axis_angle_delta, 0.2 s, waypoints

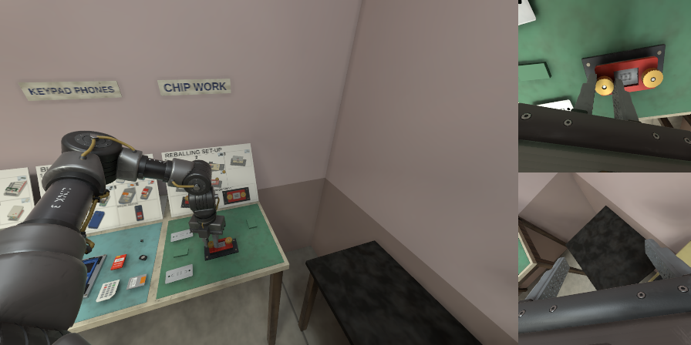R 479 -416 293, 71 25 -66, 19 -97 -16, 110. L 483 384 46, 1 0 -100, 31 -95 0, 24. Base. Camera 134 37 610, 79 35 -50, 41 -91 0

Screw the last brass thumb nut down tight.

right position: -0.1 -0.1 0.0
left position: -0.3 -0.2 0.0; rotation: -0.01 0.02 -1.00 31.0; gripper: 1.8
base: 0.0 0.0 0.0
